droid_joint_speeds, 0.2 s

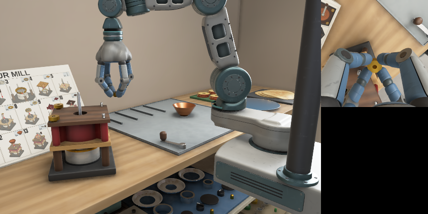R joints -3 -42 10 92 1 79 -131, 487 264 205, 0 -1 -100, -100 10 0, 20, tips 0 -19 157, 20 0 157, 0 20 157, -20 0 157. Torso joints 583. Base. Camera -265 817 397, 68 -69 -26, -71 -70 0

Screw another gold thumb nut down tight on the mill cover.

[-0.21, 0.02, 0.39, -0.68, -0.05, 0.28, -1.07, 0.96, 0.000, 0.000, 0.000, 0.000, 0.000, 0.000, 0.000, 0.000, 0.000, 0.000, 0.000, 0.000, 0.000, 0.000, 0.000, 0.00]
